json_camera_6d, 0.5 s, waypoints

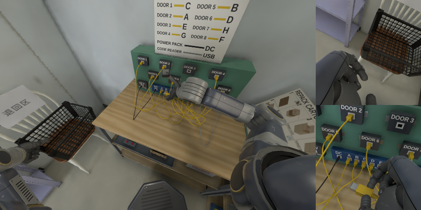R 59 -47 554, -43 40 81, 45 -68 58, 4, tips 19 33 107, 18 59 108, 6 45 63, -10 42 56, -22 42 51. L -523 171 485, 10 -11 99, 88 -46 -14, 14, tips 17 -27 107, 17 -68 108, 7 -43 74, -10 -40 66, -22 -39 59. Base. Head -9 48. Camera 648, 0 -67 -74
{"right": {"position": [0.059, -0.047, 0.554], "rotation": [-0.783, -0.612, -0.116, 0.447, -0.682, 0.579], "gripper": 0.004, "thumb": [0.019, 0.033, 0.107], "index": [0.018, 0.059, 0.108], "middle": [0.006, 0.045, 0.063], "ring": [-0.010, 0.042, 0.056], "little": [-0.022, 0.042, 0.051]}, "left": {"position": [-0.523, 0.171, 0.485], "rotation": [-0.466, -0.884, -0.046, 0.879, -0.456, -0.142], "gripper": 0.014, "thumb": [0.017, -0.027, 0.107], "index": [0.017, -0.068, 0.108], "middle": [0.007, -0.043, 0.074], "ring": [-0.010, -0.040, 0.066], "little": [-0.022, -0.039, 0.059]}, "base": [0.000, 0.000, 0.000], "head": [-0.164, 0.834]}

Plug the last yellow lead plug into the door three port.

{"right": {"position": [0.117, -0.125, 0.563], "rotation": [-0.338, -0.925, 0.174, 0.924, -0.291, 0.247], "gripper": 0.000, "thumb": [0.021, 0.054, 0.093], "index": [0.023, 0.038, 0.094], "middle": [0.006, 0.045, 0.063], "ring": [-0.011, 0.042, 0.057], "little": [-0.021, 0.042, 0.051]}, "left": {"position": [-0.523, 0.172, 0.485], "rotation": [-0.466, -0.884, -0.046, 0.879, -0.456, -0.142], "gripper": 0.014, "thumb": [0.017, -0.026, 0.107], "index": [0.017, -0.068, 0.108], "middle": [0.007, -0.043, 0.074], "ring": [-0.010, -0.040, 0.065], "little": [-0.021, -0.039, 0.059]}, "base": [0.000, 0.000, 0.000], "head": [-0.167, 0.834]}
